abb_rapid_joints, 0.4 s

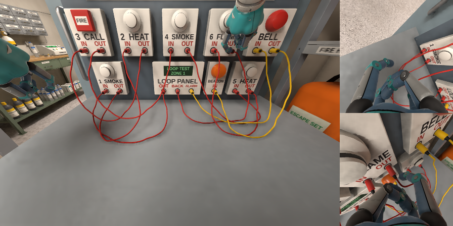R joints 109 48 -106 97 66 -69 -108, 606 -222 232, 63 -28 -73, -78 -21 -59, 0, tips 0 24 79, 17 0 123, 0 -5 96, -17 0 123. L joints 111 73 -126 137 44 -66 -57, 436 326 148, 59 23 -78, 72 29 63, 0, tips 0 -23 79, 17 0 124, 0 6 96, -17 0 124. Torso joints 471. Base. Head 0 32. Camera 166 0 246, 85 0 -53, 0 -100 0
T_ROB_R: MoveAbsJ [109.2,48.5,-106.4,96.6,66.4,-69.3,-108.3], vmax, fine, tool0;
T_ROB_R: g_MoveTo 0.0;
T_ROB_R: Set_thumb [0.0,23.7,79.4];
T_ROB_R: Set_index [16.5,0.0,122.8];
T_ROB_R: Set_middle [0.0,-5.5,96.1];
T_ROB_R: Set_ring [-16.6,0.0,122.8];
T_ROB_L: MoveAbsJ [110.6,72.7,-126.0,137.4,44.0,-66.5,-57.3], vmax, fine, tool0;
T_ROB_L: g_MoveTo 0.0;
T_ROB_L: Set_thumb [0.0,-23.5,79.4];
T_ROB_L: Set_index [16.5,0.0,123.6];
T_ROB_L: Set_middle [0.0,5.5,96.4];
T_ROB_L: Set_ring [-16.6,0.0,123.6];
Set_torso [470.6];
Set_base [0.0,0.0,0.0];
Set_head [0.0,31.9];

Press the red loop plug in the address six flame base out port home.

T_ROB_R: MoveAbsJ [107.9,47.5,-106.6,94.1,65.8,-68.1,-109.2], vmax, fine, tool0;
T_ROB_R: Set_thumb [0.0,23.6,83.6];
T_ROB_R: Set_index [16.9,0.0,123.3];
T_ROB_R: Set_middle [0.0,-11.6,85.7];
T_ROB_R: Set_ring [-16.8,0.0,123.3];
T_ROB_L: Set_thumb [0.0,-23.5,85.4];
T_ROB_L: Set_index [16.9,0.0,123.6];
T_ROB_L: Set_middle [0.0,11.6,85.8];
T_ROB_L: Set_ring [-16.7,0.0,123.6];
